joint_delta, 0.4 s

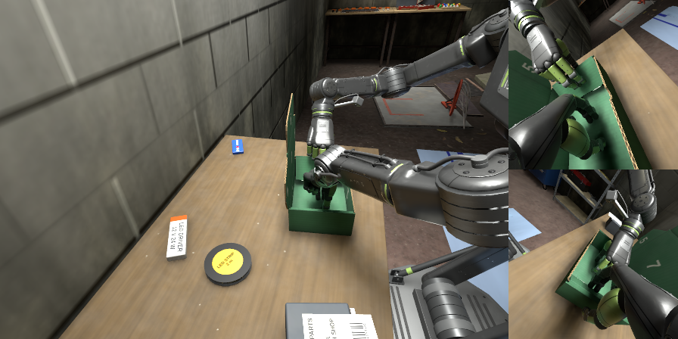R joints 47 33 -50 87 83 -75 -53, 472 -102 861, 0 1 -100, 0 100 1, 35, tips 15 22 124, 24 73 126, 6 73 126, -10 40 66, -21 40 59. L joints 75 29 -103 85 97 -36 -32, 475 29 818, 1 1 -100, -18 98 1, 35, tips 16 -21 125, 24 -71 125, 7 -72 125, -10 -40 66, -21 -39 60. Torso joints 442. Base. Camera 522 658 1356, 18 -81 -56, -98 -18 -6

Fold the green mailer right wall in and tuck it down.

R501499500497500499499498t500500500i500498500m501498499r500500500l500499500 L477499503489506517474488t498490498i501497501m500500500r500500500l500500500 B500500500
